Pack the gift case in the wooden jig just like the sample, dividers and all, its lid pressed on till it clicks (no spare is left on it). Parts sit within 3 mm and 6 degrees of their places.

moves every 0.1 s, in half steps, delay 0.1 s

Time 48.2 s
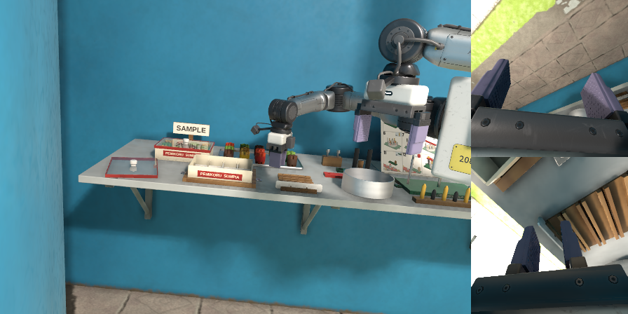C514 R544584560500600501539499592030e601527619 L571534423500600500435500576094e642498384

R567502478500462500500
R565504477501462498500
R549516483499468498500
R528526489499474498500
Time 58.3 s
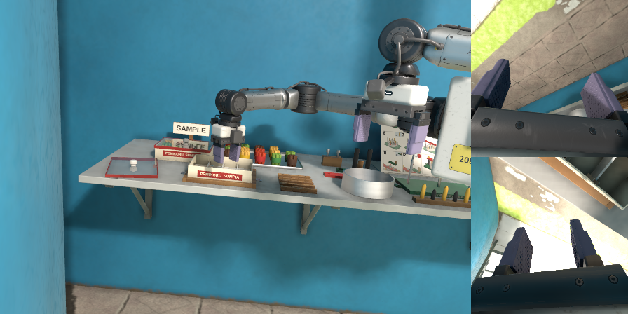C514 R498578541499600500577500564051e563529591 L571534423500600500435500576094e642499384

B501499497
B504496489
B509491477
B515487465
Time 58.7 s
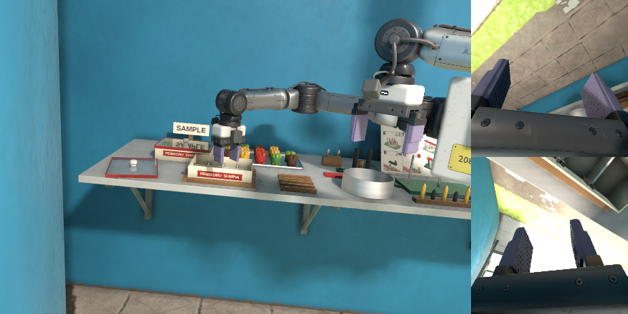C514 R498579546500600500579500561051e564529595 L567534426500600500438500578094e637499386

B520483453
B524480443
B529477434
B534476427
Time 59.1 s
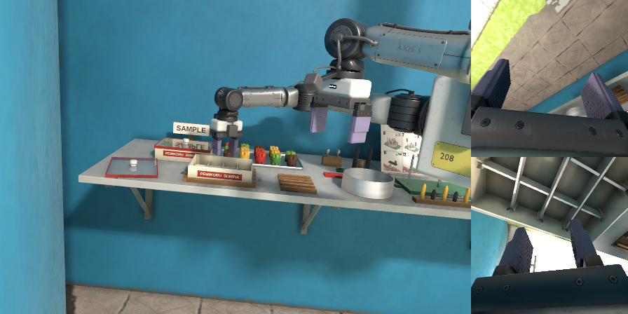C514 R496578575500600500588500548051e568529612 L546534445500600500450500587094e608499394

B538476422
B541478419
B542480418
B542482419
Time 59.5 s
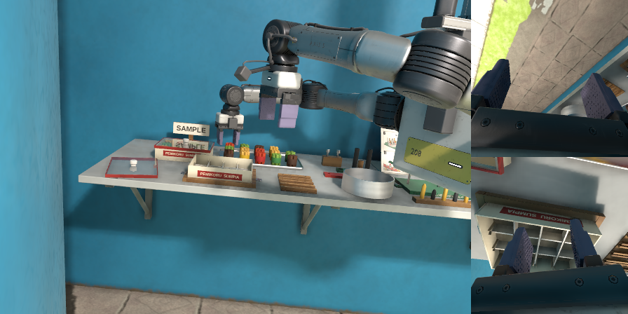C514 R499578612499600500596501527051e579529632 L519534474500600500471500596094e568499410

R502500501 B542485422
B540489427
B536492434
B531495443
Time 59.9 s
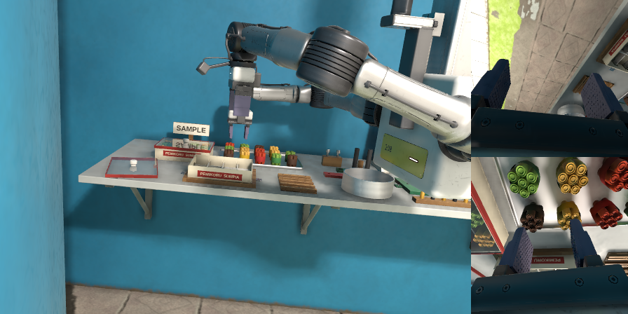C514 R510578641499600500600501506051e592529644 L500534503500600500492500600094e535499430

B525497453
B519498464
B513499476
B506500489
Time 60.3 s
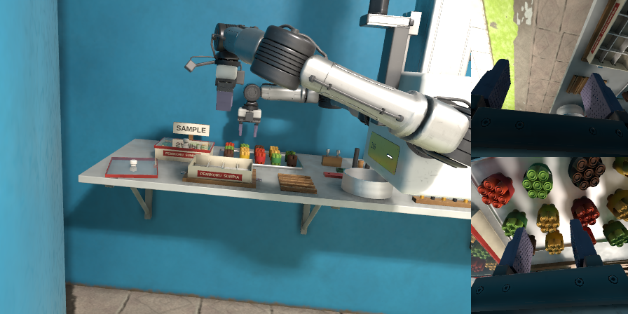C514 R519578654499600500600501495051e601529647 L493534518500600500503500600094e520499441

hold
hold
hold
hold
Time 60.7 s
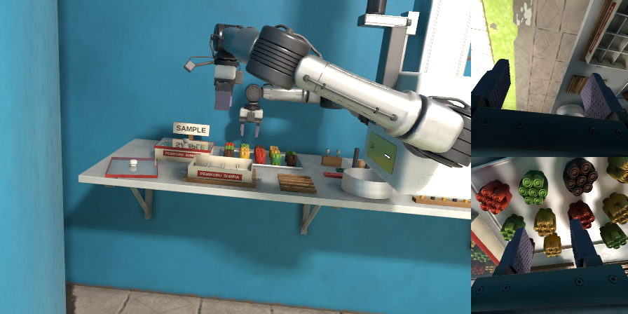C514 R519578654500600500600500495051e601529647 L493534518500600500504500600094e519499441

hold
hold
hold
hold
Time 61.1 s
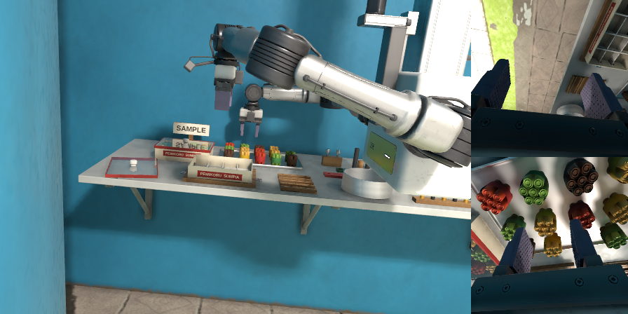C514 R519578654500600500600500495051e601529647 L493534518500600500504500600094e519499441

R498504485
R495510467
R491518445
R486522432
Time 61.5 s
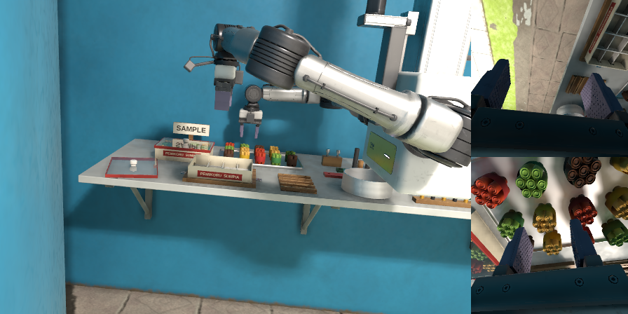C514 R518580648500600500600500495051e600529647 L493534518500600500504500600094e519499441

R484524425
R488524428
R491518443498498499500
R493512460
